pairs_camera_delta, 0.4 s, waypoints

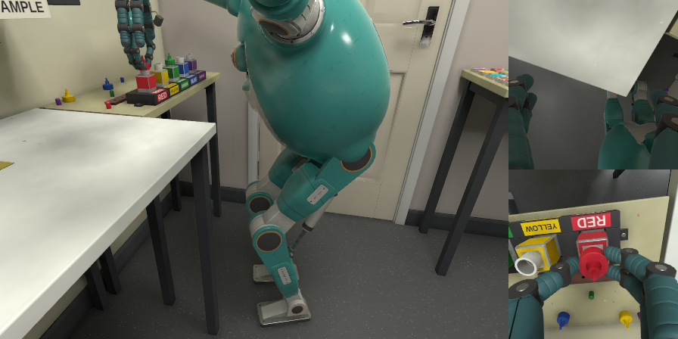R -332 -320 913, -1 88 47, -27 45 -85, 24, tips 0 -22 145, 12 19 146, -12 20 147. L -210 -252 569, -1 89 46, -10 -46 88, 126, tips 0 75 145, 12 -74 147, -12 -74 147. Base. Camera 1056, 1 -89 -46

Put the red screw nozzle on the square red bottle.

R: position x=+0 y=+6 z=+3 rotation rx=-0.2 ry=+21.1 rz=+11.1 grip=-14 thumb thumb_x=+0 thumb_y=+14 thumb_z=-5 index index_x=+0 index_y=-11 index_z=-4 middle middle_x=+0 middle_y=-12 middle_z=-4 | L: position x=+0 y=+0 z=+0 | base forward=+0 left=+0 turn_left=+0.0
